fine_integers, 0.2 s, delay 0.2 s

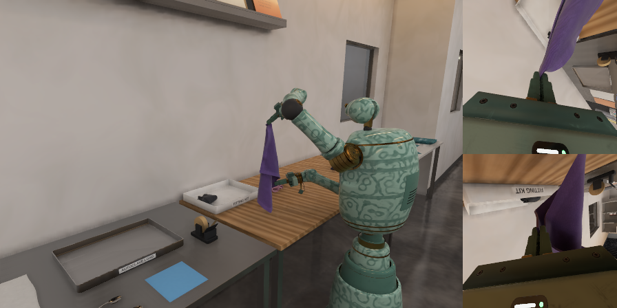R 536 105 145, 66 72 -22, -74 67 0, 3. L 529 191 523, 70 24 -67, -58 75 -33, 4. Base. Camera -495 1449 706, 71 -67 -22, -69 -73 -1
53596,10465,14475,-7403,16771,5914,287,52861,19128,52330,-8957,21254,-666,366,0,0,0

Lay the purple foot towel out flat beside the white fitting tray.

52359,8071,16539,-8253,17525,5782,33,51891,20443,51192,-8432,21805,-703,41,-9,-7,6
